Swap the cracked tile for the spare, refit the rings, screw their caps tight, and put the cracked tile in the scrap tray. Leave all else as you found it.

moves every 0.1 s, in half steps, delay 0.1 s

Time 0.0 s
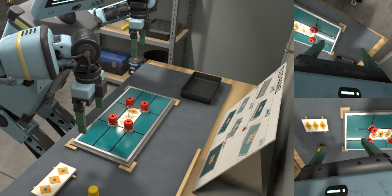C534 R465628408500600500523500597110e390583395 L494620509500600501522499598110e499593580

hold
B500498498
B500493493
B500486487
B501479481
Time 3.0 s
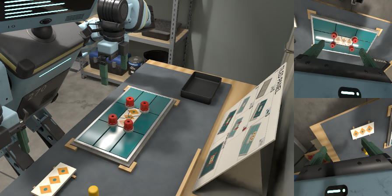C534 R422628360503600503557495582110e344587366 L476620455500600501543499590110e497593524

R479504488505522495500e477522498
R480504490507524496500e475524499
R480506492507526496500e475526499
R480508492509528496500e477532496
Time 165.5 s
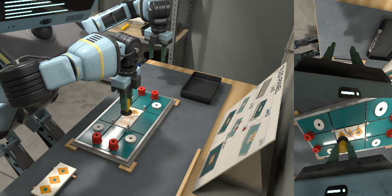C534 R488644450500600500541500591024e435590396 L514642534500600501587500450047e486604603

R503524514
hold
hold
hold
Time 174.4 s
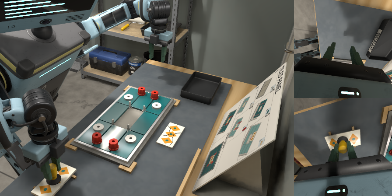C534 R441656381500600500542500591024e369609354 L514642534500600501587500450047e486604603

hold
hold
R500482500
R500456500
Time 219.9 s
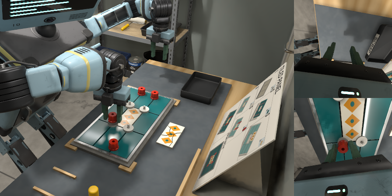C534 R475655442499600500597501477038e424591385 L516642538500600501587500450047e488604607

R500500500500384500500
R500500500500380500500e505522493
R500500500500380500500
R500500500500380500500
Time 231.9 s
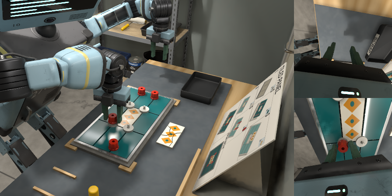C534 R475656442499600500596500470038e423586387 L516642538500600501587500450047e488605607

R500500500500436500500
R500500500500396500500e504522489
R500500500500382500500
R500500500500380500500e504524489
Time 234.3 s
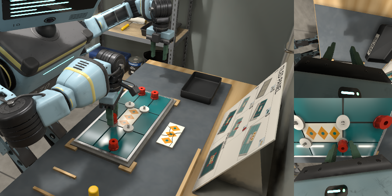C534 R475656442499600500502500400038e429612381 L516642538500600501587500450047e488605607

R500500500500444500500
hold
hold
R500500500500518500500
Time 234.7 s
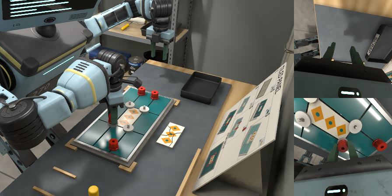C534 R475656442499600500537500407028e429612381 L516642538500600501587500450047e488605607

R500500500500564500500e500490500
R500502500500604500500
R500502500500620500500e496482501
R500502500500620500500
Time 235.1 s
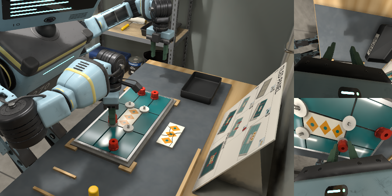C534 R475656443500600500484500401028e429610381 L516642538500600501587500450047e488604607

R500502500500620500500
R500502498500620500500e496484501
R500502498500620500500
R500502498500622500500e496480503
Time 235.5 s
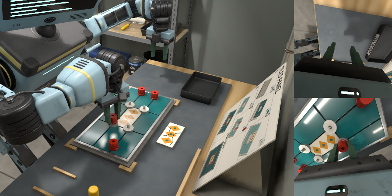C534 R475656443500600500413500451028e428607382 L516642538500600501587500450047e488605607

R500502498500622500500
R500502498500620500500
R500500498500620500500e496482503
R500500498500620500500
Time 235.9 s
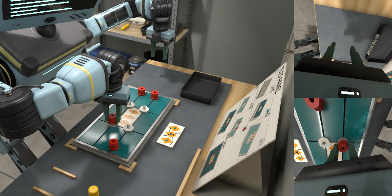C534 R475656443500600500412500548028e427603382 L516642538500600501587500450047e488604607

R500500498500620500500e495478503
R500500498500620500500
R500500500500620500500e495476505
R498500500500620500500
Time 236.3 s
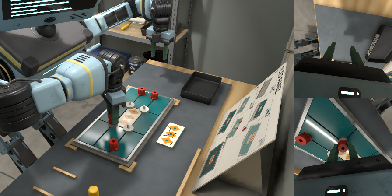C534 R475656442500600500471500596028e426599383 L516642538500600501587500450047e488604607

R498500500500622500500
R498500500500622500500e493474505
R498500500500620500500
R498500500500620500500
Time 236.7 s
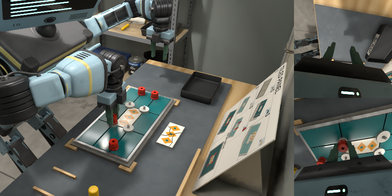C534 R475656442499600500566501575028e425594384 L516642538500600501587500450047e488604607

R498500500500620500500e493476507
R500500500500620500500
R500500502500620500500e494470513
R500500502500602498500
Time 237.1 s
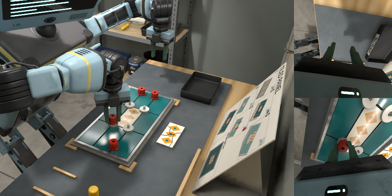C534 R475656442499600500600501506028e424588386 L516642538500600501587500450047e488604607

R500500502500556500500
hold
hold
R500500502500498498515
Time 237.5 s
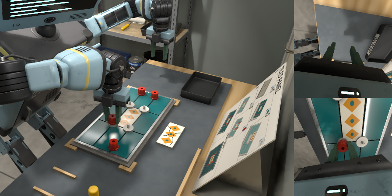C534 R475656442499600500595501470028e424587387 L516642538500600501587500450047e488604607

R500500502500498498510
R500500500500500500500
hold
R500500498500496500500
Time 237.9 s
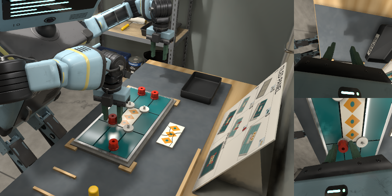C534 R475656442500600500595500470038e424587387 L516642538500600501587500450047e488604607

R500500500500458500500
R500500500500412500500e505518493
R500500500500386500500
R500500500500380500500
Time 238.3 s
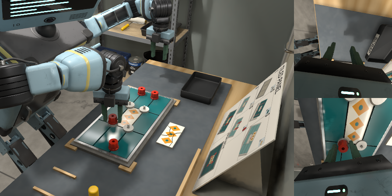C534 R475656442500600500599500512038e424590385 L516642538500600501587500450047e488604607

R500502500500380500500e507524493
R502500500500380500500
R500500500500378500500
R500502500500380500500e505522495
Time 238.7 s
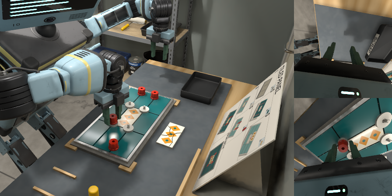C534 R475656442499600500552500586038e426596383 L516642538500600501587500450047e488604607

R500500500500380500500
R500498500500380500500
R500500500500380500500e505520497
R500502500500380498500
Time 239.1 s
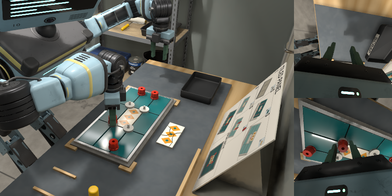C534 R475656442499600500465499594038e427601382 L516642538500600501587500450047e488605607

R500500500500380498500e501514496
R500500500498380500500
R500500500498380500500
R500502500500380500500e501516496
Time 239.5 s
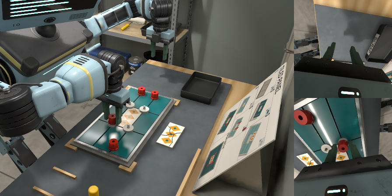C534 R475656442500600500405500531038e428605382 L516642538500600501587500450047e488604607

R500500498500380500500
R500498500500380500500
R500500500500382500500e504512501
R500502500500380500500
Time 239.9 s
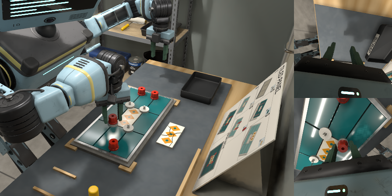C534 R475656442499600500416500445038e428608381 L516642538500600501587500450047e488605607

R500502500500380500500
R500500500500380500500e502514498
R500500500500380498500
R500500500500382498461
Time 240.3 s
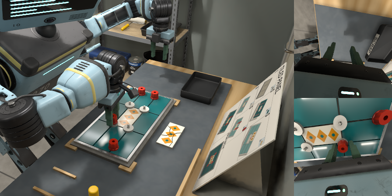C534 R475656442500600500490500401038e429611381 L516642538500600501587500450047e488604607

R500500500500420500500e502504502
R500500500500468500500
hold
hold
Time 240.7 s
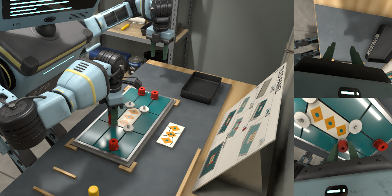C534 R475656442500600500537500407029e429612381 L516642538500600501587500450047e488604607

hold
hold
R500500500500544500500
R500500500500588500500
R500500500500604500500e498488500 Le500502500
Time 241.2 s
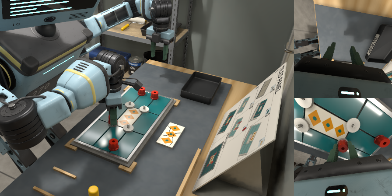C534 R475656442500600500506500400029e429612381 L516642538500600501587500450047e488604607

R500500500500604500500
R500500500500604500500
R500500500500606500500e496486499
R500500500500606500500
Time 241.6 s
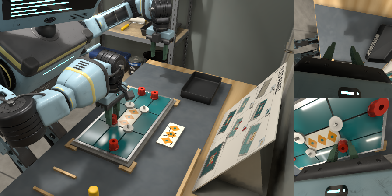C534 R475657442500600500434500425029e429609381 L516642538500600501587500450047e488604607

R500500500500606500500e496482501
R500500500500604500500
R500500500502604500500
R500500500502604500500e496482503
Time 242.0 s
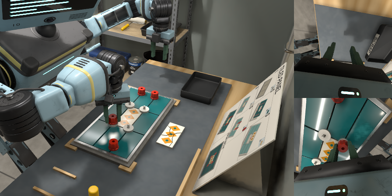C534 R475657442500600499400500494029e428606382 L516642538500600501587500450047e488604607

R500500500502604500500
R500500500502606500500
R500500500502606500500e496488501
R500500500502606500500
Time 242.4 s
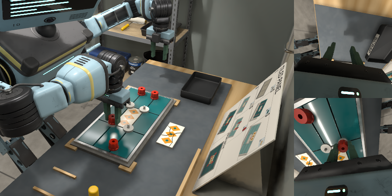C534 R475657442499600499425500566029e427603382 L516642538500600501587500450047e488604607

R500500500500604500500e494484499
R500500500500604500500
R500500500500604498500e495480503
R500500500500604498500
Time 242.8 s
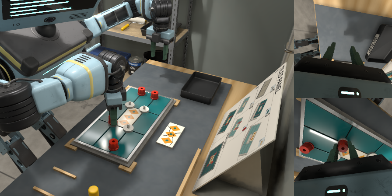C534 R475657442499600500494500600029e427599383 L516642538500600501587500450047e488604607

R500500500500604498500e493476504
R500500500500608500500
R498500500500608500500
R500502500500606500500e495478507
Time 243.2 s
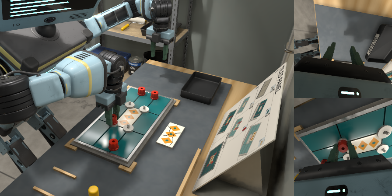C534 R475657442500600500565500576028e426595384 L516642538500600501587500450047e488604607

R502502500500600500500
R500500498500566500500
R500500500
R500500500500508500500
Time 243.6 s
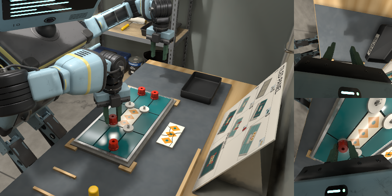C534 R475657442500600500592500539029e425592385 L516642538500600501587500450047e488604607

hold
R500500500500502500500
R500500498500508500500
R500500498500546500500
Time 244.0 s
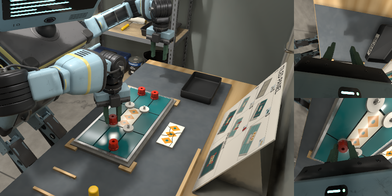C534 R475657443500600500593500536029e425592385 L516642538500600501587500450047e488604607

R500500500500578500500e495480507
R500500500500560500500
R500500500500524500500
hold
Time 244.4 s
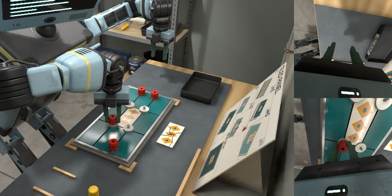C534 R475657442499600500600501500028e424589386 L516642538500600501587500450047e488604607

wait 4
R500500498
hold
hold
R500500498500504500515
R500500498500504500512
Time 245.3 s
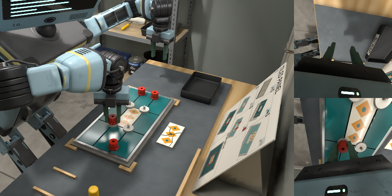C534 R475657442499600500600501499031e424589386 L516642538500600501587500450047e488604607

hold
hold
R500488500
R500466500
